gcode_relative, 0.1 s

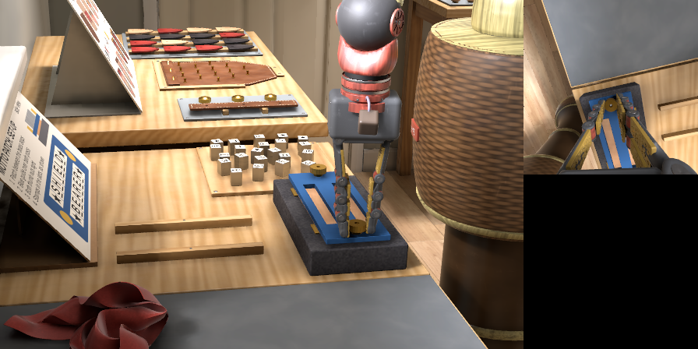R 366 453 66, 0 -1 -100, 100 -2 0, 24. Camera 527 1555 555, -2 -93 -36, -100 2 1

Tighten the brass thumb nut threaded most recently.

G91 G1 X-0.5 Y-0.4 Z0.1 A-0.2 B0.0 C-6.0 S38.8
